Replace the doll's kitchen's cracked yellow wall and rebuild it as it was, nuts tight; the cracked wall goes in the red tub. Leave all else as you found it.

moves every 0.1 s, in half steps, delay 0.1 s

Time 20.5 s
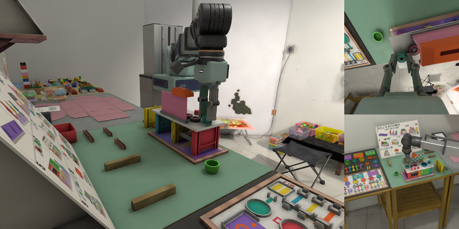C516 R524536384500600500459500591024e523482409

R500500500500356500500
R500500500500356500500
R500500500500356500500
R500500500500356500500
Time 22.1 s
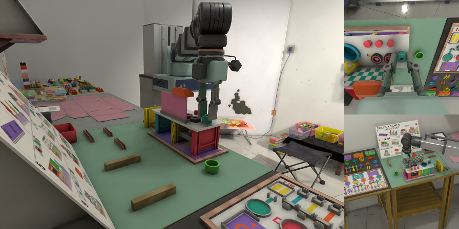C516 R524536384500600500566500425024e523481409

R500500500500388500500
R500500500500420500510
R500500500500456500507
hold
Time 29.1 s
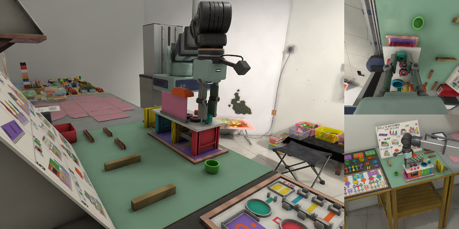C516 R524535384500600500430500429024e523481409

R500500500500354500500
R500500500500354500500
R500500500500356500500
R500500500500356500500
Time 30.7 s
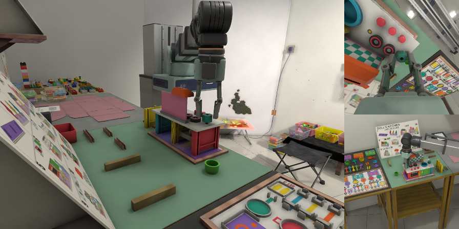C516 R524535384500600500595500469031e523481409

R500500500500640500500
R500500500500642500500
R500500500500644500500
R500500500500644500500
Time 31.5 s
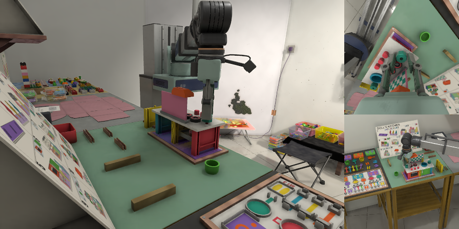C516 R524535384500600500473500404031e523481409

R500500500500644500500
R500500500500644500500
R500500500500644500500
R500500500500644500500
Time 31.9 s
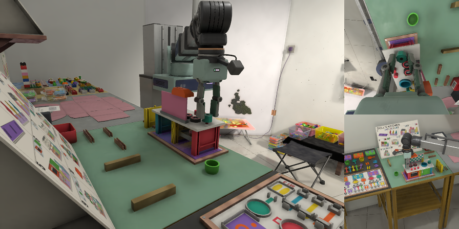C516 R524535384500600500407500464031e523481409

R500500500500644500500
R500500500500644500500
R500500500500644500500
R500500500500644500500
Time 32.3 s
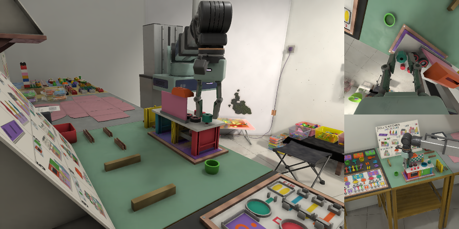C516 R524535384500600500407500536031e523481409

R500500500500644500500
R500500500500644500500
R500500500500644500500
R500500500500644500500
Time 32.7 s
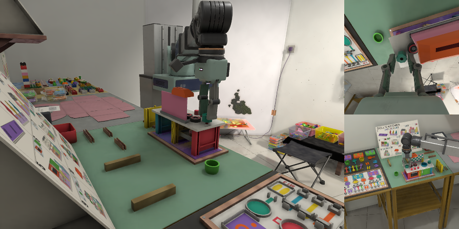C516 R524535384500600500464500593031e523481409

R500500500500644500500
R500500500500644500500
R500500500500640500500
R500500500500614500500
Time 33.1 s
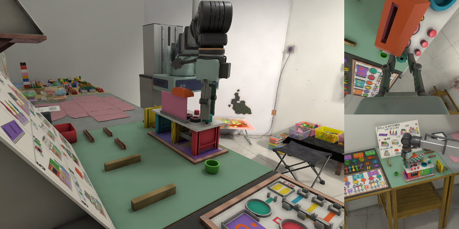C516 R524535384500600500554500584031e523481409

R500500500500580500500
R500500500500544500500
hold
hold
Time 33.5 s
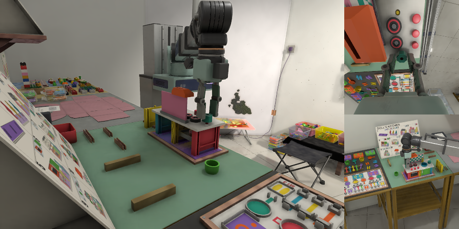C516 R524535384500600500585500552031e523481409

R500500500498500500487
hold
R500500500500500500500
hold
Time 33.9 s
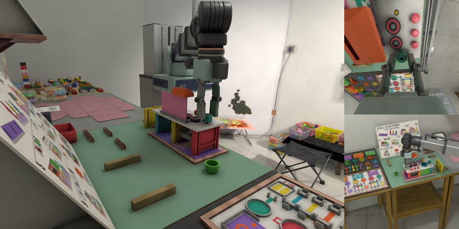C516 R524535384500600500586500551027e523481409

hold
hold
R500500500500500500493
R500500500500500500504
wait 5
R500500500500456500500
R500500500500412500500
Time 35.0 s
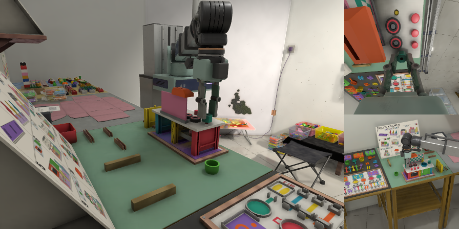C516 R524535384500600500586500551024e523481409

R500500500500378500500
R500500500500368500500
R500500500500364500500
R500500500500362500500
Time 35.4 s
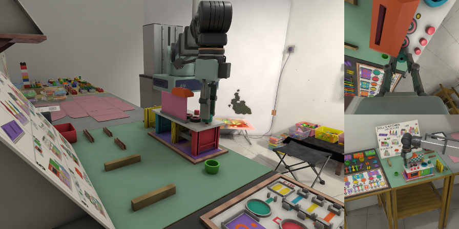C516 R524535384500600500544500590024e523481409

R500500500500362500500
R500500500500364500500
R500500500500364500500
R500500500500364500500
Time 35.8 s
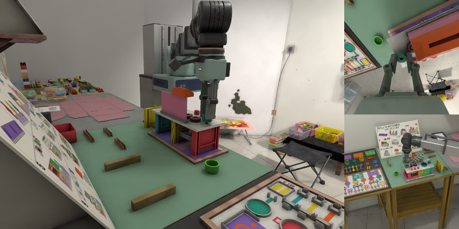C516 R524535384500600500467500594024e523481409

R500500500500362500500
R500500500500362500500
R500500500500362500500
R500500500500364500500
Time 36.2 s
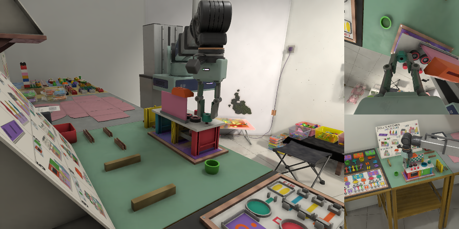C516 R524535384500600500409500543024e523481409

R500500500500364500500
R500500500500368500500
R500498500500396500500
R500498500500428500500
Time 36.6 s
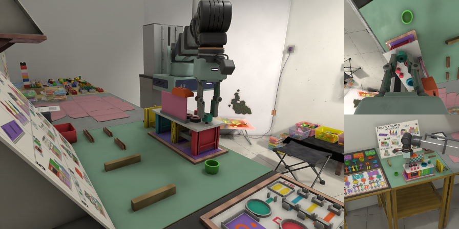C516 R524535384500600500406500466024e523481409

R500498500500462500500
hold
hold
hold
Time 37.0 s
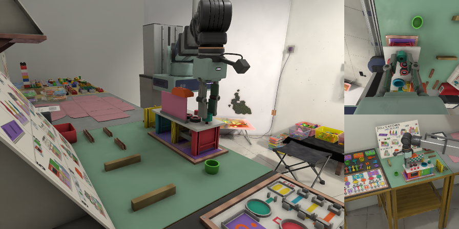C516 R524535384500600500421500439024e523480409

hold
R500482498500502500500
R504466496500506500500
R514462489500518500500
R523474481500532500500
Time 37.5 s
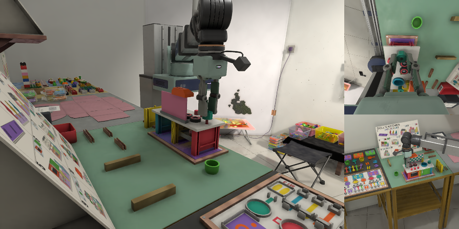C516 R524532384500600500421500439024e523478408

R531492473500542500500
R535500468500548500500
R537506468500550500500
R537510470500550500500
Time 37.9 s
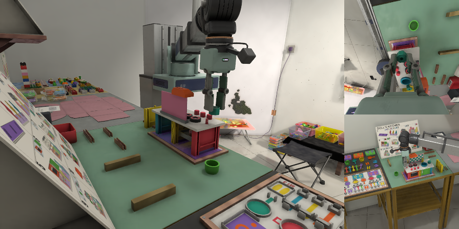C516 R528529380500600500410500457024e527476405

R533516472500550500500
R531520475500550500500
R527530477500550500500
R523540481500550500500
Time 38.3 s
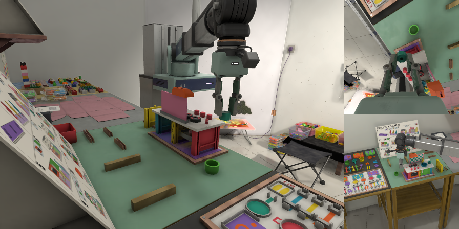C516 R534531375500600500401500485024e532477400

R515556487500550500500
R508570494498550500500
R504582498498550500500
R502584500500548500500
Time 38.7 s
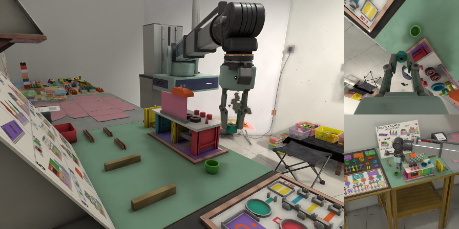C516 R537540372500600500401500514024e534485397

R500584500500538500500
R500576500500526500500
R500562500500514500500
R500542500500506500513
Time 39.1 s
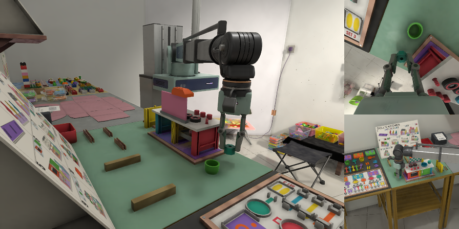C516 R537554372500600500407500537024e535497397

R500524500
hold
hold
hold
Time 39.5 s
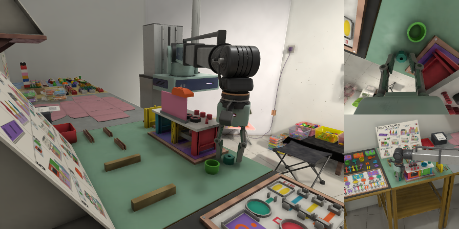C516 R537560372500600500408500539037e535502397

hold
R500480500
R500458500500502500500
R500426500500512500500
R500406500500522500500
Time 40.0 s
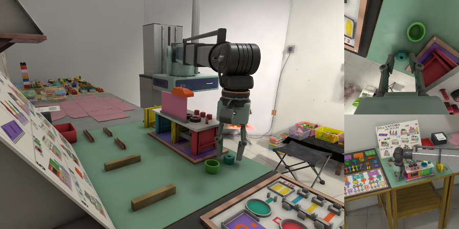C516 R537557372500600500408500539037e535500397

R498394502500536500500
R498394506500544500500
R493408516500548500500
R489424531500548500500
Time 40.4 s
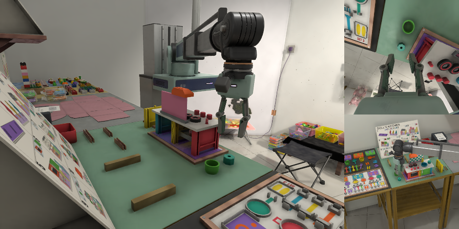C516 R537540373500600500416500555037e535485398

R480446551500548500500
R475464567500550500500
R470482581500550500500
R466494590500550500500
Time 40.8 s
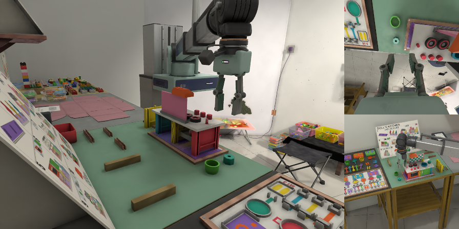C516 R535530380500600500435500576037e532476405

R462498592500550500500
R460500590500550500500
R456500584500548500500
R454500580500548500500
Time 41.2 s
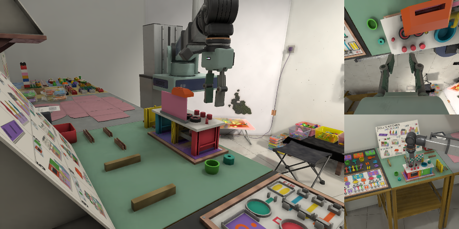C516 R529529393500600500457500590037e527475420

R453500576502548500500
R453500574502550500500
R451502568500550500500
R449502562500550500500
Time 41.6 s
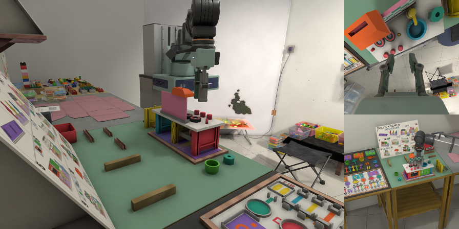C516 R522529407500600500484500599037e520476433

R446502553500550500500
R442502545500550500500
R440502535500548500500
R437502527500548500500
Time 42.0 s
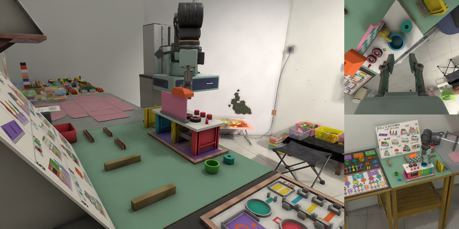C516 R512529418500600500517500599037e512476442

R439504519500548500500
R441508515502548502500
R451520512502538502500
R466534508500526500500
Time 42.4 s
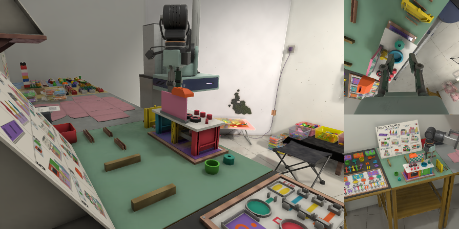C516 R503530421501600500540500591037e504477446

R482540505500514500500
R492538502
R498524500
hold
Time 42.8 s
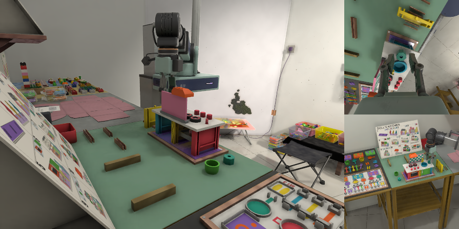C516 R497536423500600500554500584037e500482447

hold
R500500500500500500481
hold
R500500500
